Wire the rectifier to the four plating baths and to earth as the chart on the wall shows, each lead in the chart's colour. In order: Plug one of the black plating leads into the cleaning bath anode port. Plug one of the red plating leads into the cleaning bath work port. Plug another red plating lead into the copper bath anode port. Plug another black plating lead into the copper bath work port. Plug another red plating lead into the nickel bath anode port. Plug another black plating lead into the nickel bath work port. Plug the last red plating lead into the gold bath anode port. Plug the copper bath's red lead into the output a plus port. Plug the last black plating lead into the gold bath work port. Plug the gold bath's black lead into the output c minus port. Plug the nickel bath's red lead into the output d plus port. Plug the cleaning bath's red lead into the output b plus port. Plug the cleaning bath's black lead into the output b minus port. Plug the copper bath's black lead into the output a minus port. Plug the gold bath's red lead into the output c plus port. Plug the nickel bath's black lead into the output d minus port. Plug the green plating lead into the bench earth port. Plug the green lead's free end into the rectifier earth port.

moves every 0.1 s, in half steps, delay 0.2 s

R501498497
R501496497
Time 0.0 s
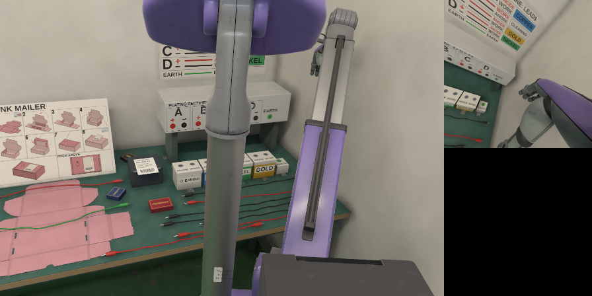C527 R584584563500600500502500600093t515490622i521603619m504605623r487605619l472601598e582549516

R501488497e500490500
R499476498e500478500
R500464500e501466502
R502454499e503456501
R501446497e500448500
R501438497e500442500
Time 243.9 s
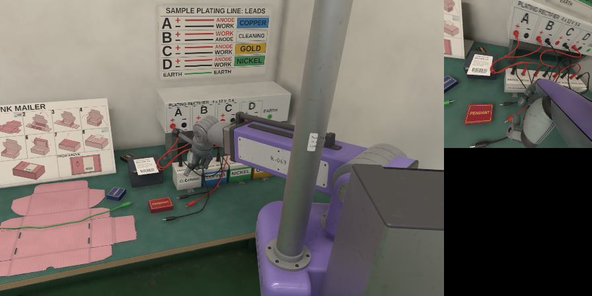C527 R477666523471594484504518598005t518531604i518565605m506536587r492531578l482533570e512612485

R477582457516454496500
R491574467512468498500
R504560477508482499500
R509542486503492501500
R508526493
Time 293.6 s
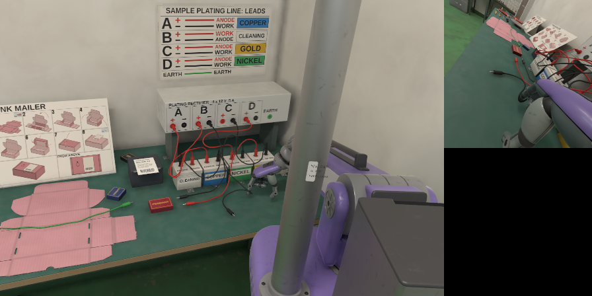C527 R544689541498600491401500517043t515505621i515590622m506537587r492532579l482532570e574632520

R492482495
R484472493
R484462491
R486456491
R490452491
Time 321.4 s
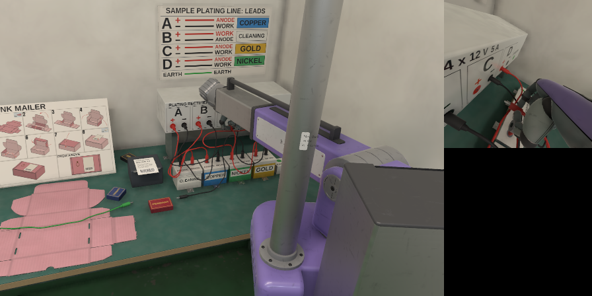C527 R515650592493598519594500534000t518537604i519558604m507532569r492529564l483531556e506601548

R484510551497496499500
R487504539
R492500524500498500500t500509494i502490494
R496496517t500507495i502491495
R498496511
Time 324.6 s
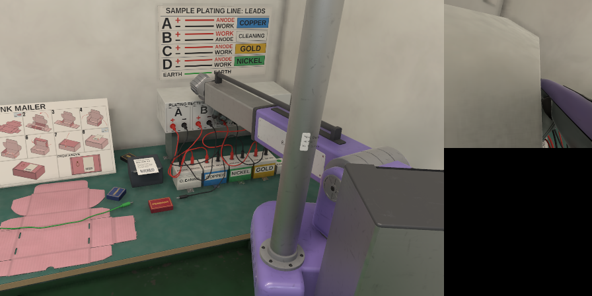C527 R509653609495598518597500526000t514538604i519557603m507532569r492529564l483531556e498603567

R503500497t501499499i500501500r499500500
R503498497t501499500r499500500
Rt500496500i499503501r501500500
R504494499t501493501i498507502m500501507r500500503l500499504
R505490496t503493501i498508502m500501511r500502506l500500509
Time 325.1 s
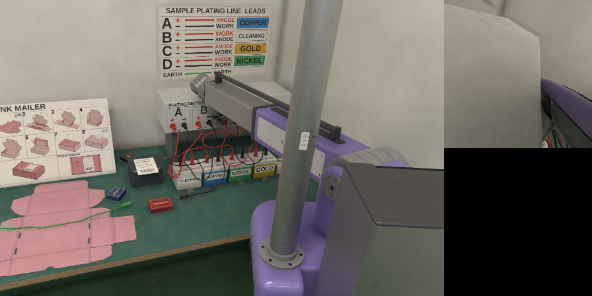C527 R509653609495598518597500526000t514535605i519560603m507532569r492528564l483531556e498602567

R505478490t503497499i499504501m499502511r499501508l499500507
R505468481t502501499m500501504l499502509
R504454466501496502500i500498500m500501503r499501503l500501506
R497450448501492504500m500501503r500501503l500501506
R478460421503480507500r500501503
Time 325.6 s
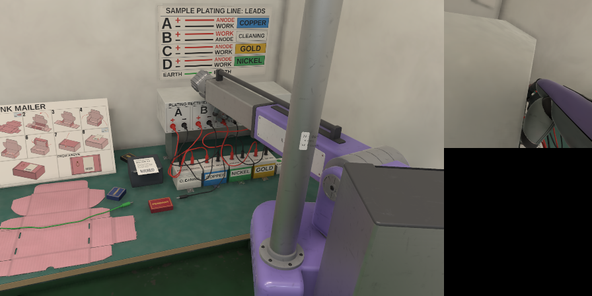C527 R510647606495598518596500527005t517530604i518566605m507534580r492530573l482531566e499598564

R458472398504470511500m499501503r500501503
R449486385506462515500m500501503l500501502
R442494379506460515500m500501503
R439504378503458514500m500501503
R438512380502458512500
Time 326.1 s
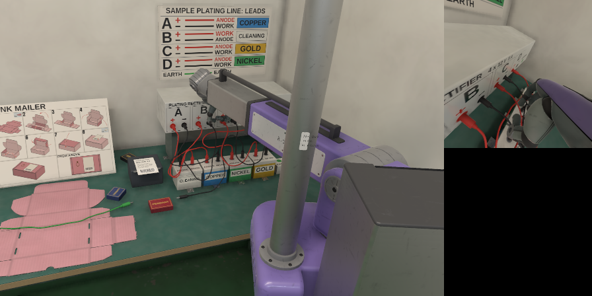C527 R499641582482597519587507549004t517531604i518565605m507535585r491531578l481532570e501592535

R438522380501458513500
R442530383501460513500
R442536385500460511500
R441542388497460510500
R443550393497462508500
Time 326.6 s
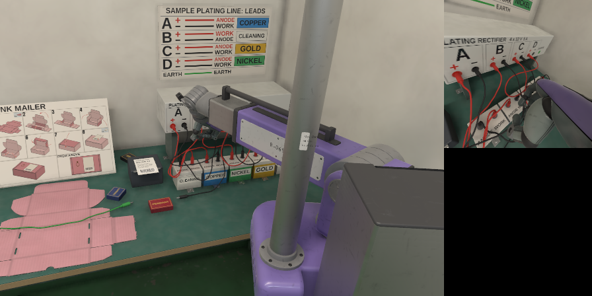C527 R484647553468594512564513576005t517531604i518565605m506536587r491532578l481532570e502597505

R448562404496466506500
R460584430495474504500
R474602461497484503500
R487616490
R497618510
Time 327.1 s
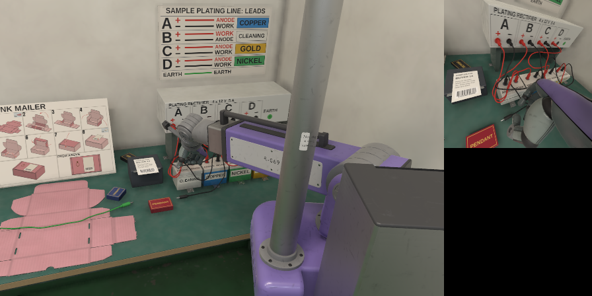C527 R472665533462593501543516589005t517531604i518565605m506536587r491532578l481532570e501611489

R501604525
R504584533
R503564531
R502554527
R501542519500500500500
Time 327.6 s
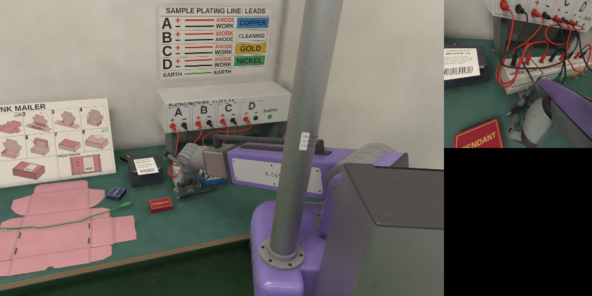C527 R472689538462592500542517589005t517531604i518565605m506536587r491532578l481532570e500631495

R502534510
R504526499
R507518491
R512510482
R518502476
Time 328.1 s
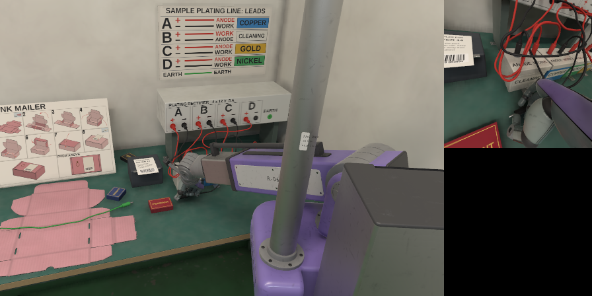C527 R472697540462592500542517589005t517531604i518565605m506536587r491532578l481532570e500638497

R521498470
R521498470
R519498471
R520500473
R517500478
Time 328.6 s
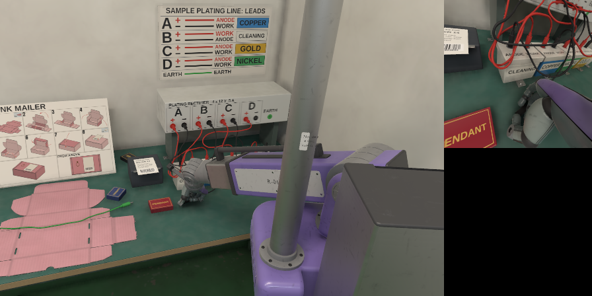C527 R476698533462592500542517589005t517531604i518565605m506536587r491532578l481532570e504638491

R513500484
R505498492
hold
hold
hold
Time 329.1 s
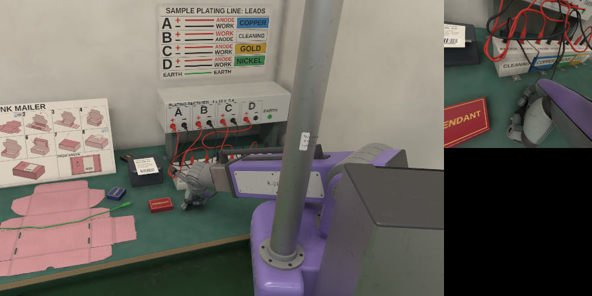C527 R478698530462592500542517589005t517531604i518565605m506536587r491532578l481532570e506638488

hold
hold
R501490502500498500500
R501482504500496500500
R503474507497486497500
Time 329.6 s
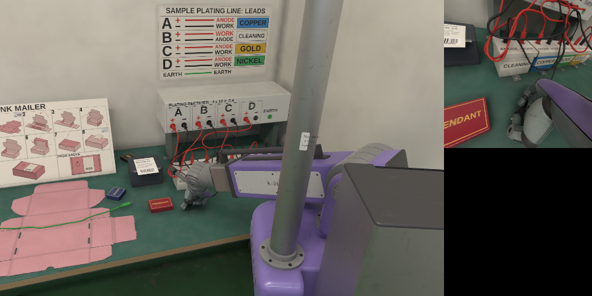C527 R478697530462592500541517589005t517531604i518565605m506536587r491532578l481532570e506637488

R505474509494472496500
R511480511492456495500
R514486509492444495500
R516492509496436495500
R516492509501432497500
